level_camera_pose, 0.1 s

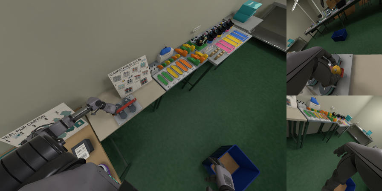R 388 698 -144, 0 100 0, 53 0 85, 96, tips 15 -12 123, 26 105 124, 5 106 125, -16 106 122, -40 102 103. L -273 856 237, 0 100 0, -98 0 18, 12, tips 15 -28 124, 22 -65 124, 5 -45 63, -12 -43 56, -28 -40 51. Base. Head 32 64. Camera 949, 0 90 44, 100 0 0
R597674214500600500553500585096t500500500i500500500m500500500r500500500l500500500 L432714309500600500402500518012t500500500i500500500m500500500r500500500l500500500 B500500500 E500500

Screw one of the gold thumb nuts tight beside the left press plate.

L432714310500600500406500534000t506460480i497537479
